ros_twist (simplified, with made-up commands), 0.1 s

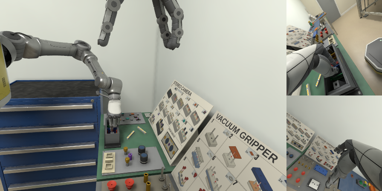R 570 -335 499, 0 0 -100, 100 0 0, 104, tips 9 -10 133, 25 112 135, 7 113 135, -11 113 131. L 527 172 35, -3 1 -100, -5 100 1, 0, tips 17 -40 134, 18 -58 136, 7 -49 68, -11 -46 60. Base. Camera 516 -672 509, 19 93 -32, 98 -18 4

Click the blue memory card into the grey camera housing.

right_twist: {linear: {x: -0.003, y: 0.001, z: 0.002}, angular: {x: 0.00, y: 0.00, z: 0.00}}
right_gripper: {position: 0.104}
right_thumb: {thumb_x: 0.000, thumb_y: 0.000, thumb_z: 0.000}
right_index: {index_x: 0.000, index_y: 0.000, index_z: 0.000}
right_middle: {middle_x: 0.000, middle_y: 0.000, middle_z: 0.000}
right_ring: {ring_x: 0.000, ring_y: 0.000, ring_z: 0.000}
left_twist: {linear: {x: 0.000, y: 0.000, z: 0.000}, angular: {x: 0.00, y: 0.00, z: 0.00}}
left_gripper: {position: 0.007}
left_thumb: {thumb_x: 0.000, thumb_y: 0.000, thumb_z: 0.000}
left_index: {index_x: 0.000, index_y: 0.000, index_z: 0.000}
left_middle: {middle_x: 0.000, middle_y: 0.001, middle_z: 0.029}
left_ring: {ring_x: 0.000, ring_y: 0.007, ring_z: 0.028}
cmd_vel: {linear: {x: 0.000, y: 0.000}, angular: {z: 0.00}}
